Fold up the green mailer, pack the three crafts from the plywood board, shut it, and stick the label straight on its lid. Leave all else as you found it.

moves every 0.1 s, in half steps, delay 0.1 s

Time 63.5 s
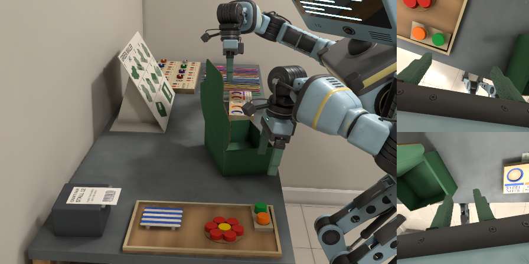C522 R530617649504596471510528595036e573586724 L543634526483599500492498600104e606600475

R465486488482548460500 L384516464498508502500e443498530
R465486488482548460500 L380518468498508502500e434496539
R463484488482548462500 L378518468498506504500e432500545
R463484490482548462500 L380518468498506504500e427502554
R463484490482546462500 L385516472498506504500e426500562
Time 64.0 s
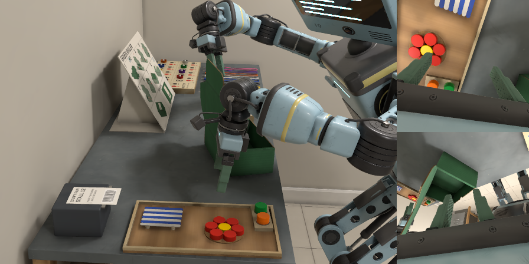C522 R520612646521583449562529573036e568589718 L512638514482598501499499600104e592601483

R469486489485540467500 L401516476498506504500e436500561
R473488491487532473500 L418512480498506504500
R475488492490528477500 L424508482
R471488491487534473500 L445506490498502502500
R463484490484542465500 L474504499
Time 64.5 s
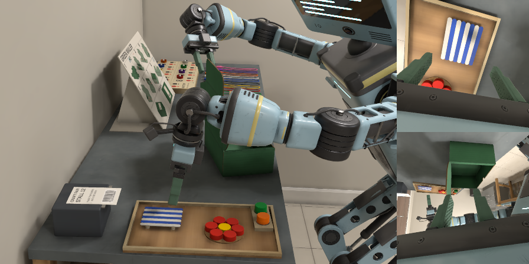C522 R511608643523568430590514542036e566591715 L487642506480598502504499600104e574601500

R471486493487534471500
R487492495
R498500500498504498500
hold
hold
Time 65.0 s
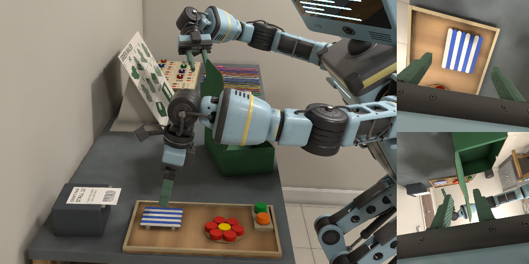C522 R505606642517557420598498520036e565593714 L484643506480598502505499600104e571600504

hold
L494540497500502500494
R500500500 L487574495
L489572495
L496548498
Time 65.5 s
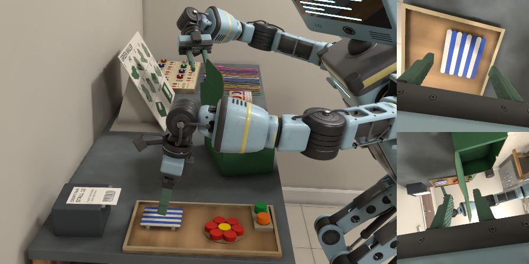C522 R505606642517557420598499520036e565594715 L483651505480598502506499600098e570604505

L500536500
L500530500
L500520500
hold
hold
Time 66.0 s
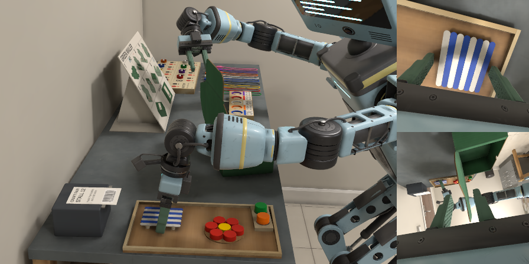C522 R505606642517557420598499520036e565594715 L482661505480598502506499600098e570609505

L500502500500500500480
hold
hold
hold
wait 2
L500476500
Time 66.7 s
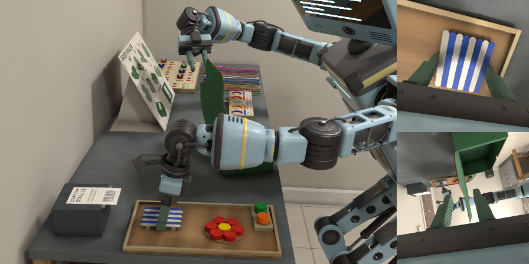C522 R505606642517557420598499520036e565594715 L482661505479598501506500600081e570609505

L500446500e498468502
L502410500e500450502
L508394501
L531412507500498500500
L555444510
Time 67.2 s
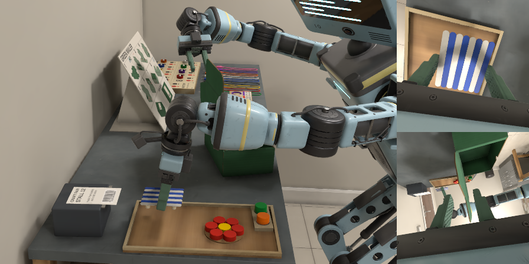C522 R505606642517557420598498520036e565594715 L483644505479598502506500600081e570601505

L571466511500496500500
L584482516502494500500
L595496521502494498500e568504433
L605504521500494498500e574504436
L613502525500494498500e578506442
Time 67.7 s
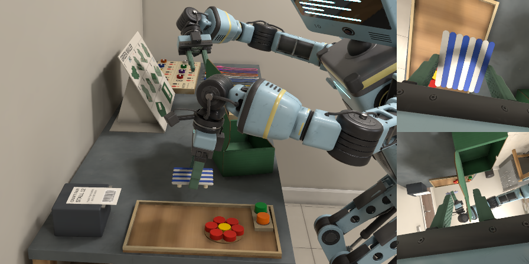C522 R505606642517557420598499520036e565594715 L503634509479598501501500600081e586599487

L619504524502494498500e579510448
L619502524502494498500e578510454
L618502530502494498500e575508462
L615502539502492498500e563506471
L591502563502490498500e527500489
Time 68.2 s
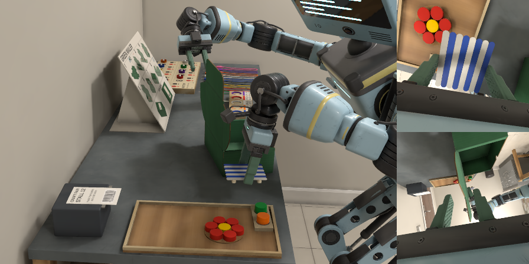C522 R505606642517557420598499520036e565593715 L534634516479598499496500600081e607601474

L562500592500488500500e481492508
R498500500 L539500611500488498500e442486526
L526502618500488498500e420482540
L514502619500490498500e407478556
L504502618502492500500e405476570
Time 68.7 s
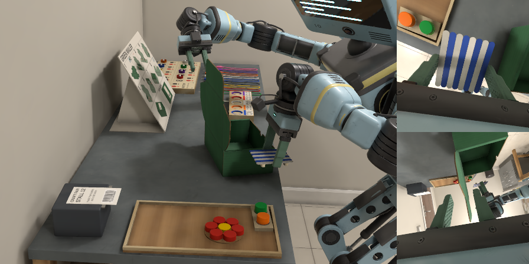C522 R505606642517557420598499520036e565593715 L550635540479598497485500599081e600598478

L486504616502494500500e406480580
L467504614e410482588
L457506611e417486597
L453506611
L451506610
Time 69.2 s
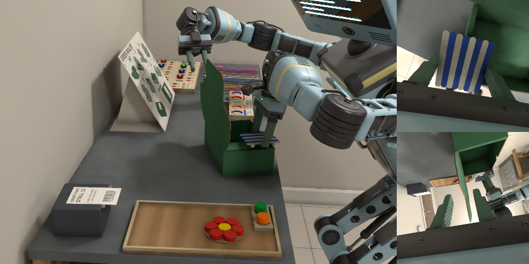C522 R505606642517557420598499520036e565593715 L545635572480598496480500598081e575593500

L452506605
L467504572500500502500
hold
L498500500
hold
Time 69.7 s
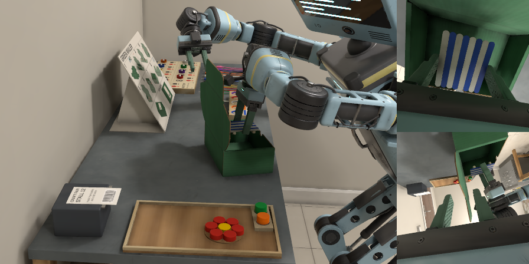C522 R505606642517557420598499520036e565593715 L536637594480598496480500598081e564592521

L500502500
L498542502e496518498
L496592502e494544499
L496604502e494550499
L496586502e496540500
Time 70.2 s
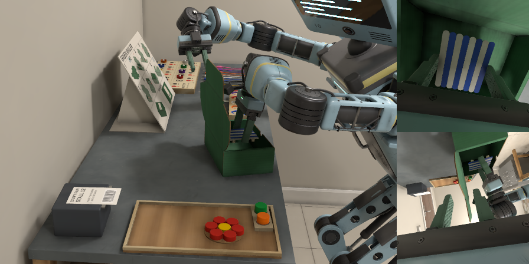C522 R505606642517557420598499520036e565594715 L535647594480598496480500598081e563597521

L498558502
L500538500
L500518500
L500506500
hold
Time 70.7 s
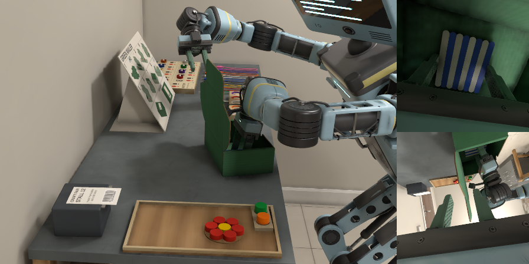C522 R505606642517557420598499520036e565593715 L535661595479598496480499598081e562604521

hold
L500500500
hold
hold
hold
L500500500500500500516
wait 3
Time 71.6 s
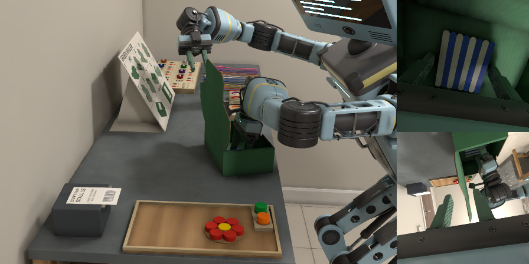C522 R505606642517557420598499520036e565593715 L535661595479598497480499598097e562604521

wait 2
L500490500
L502446502
L504402500
Re500502500 L508384495e508438499
L512392481500498498500e515440486
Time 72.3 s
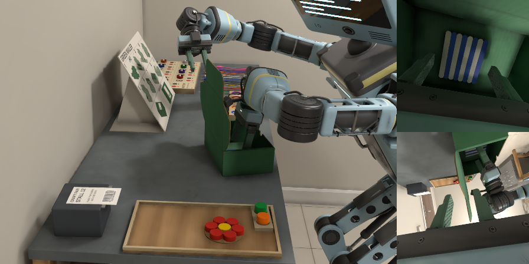C522 R505606642517557420598499520036e565593715 L535650595479598497480499598097e563599521

L527428445500498496500
L539464412501500494500
L545488393501500494500
L547500387501498494500
L545506387501498494500e577512404
